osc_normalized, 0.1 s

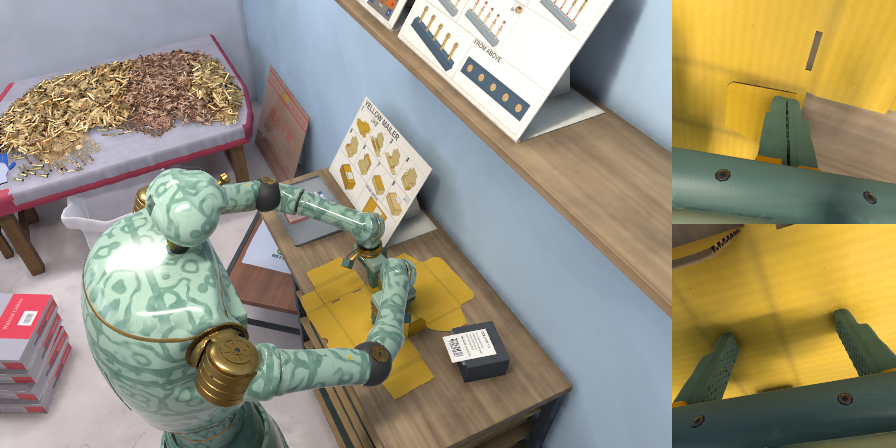R 546 -47 16, 0 13 -99, -100 -1 0, 85. L 563 73 18, 0 -14 -99, -2 99 -14, 0. Base. Camera 21 -848 1346, 30 64 -71, 89 -46 -4

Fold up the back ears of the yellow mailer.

[0.000, 0.000, 0.000, 0.000, 0.000, 0.000, -0.54, 0.002, 0.000, 0.088, 0.000, 0.000, 0.000, 0.91, 0.000, 0.000, 0.000]
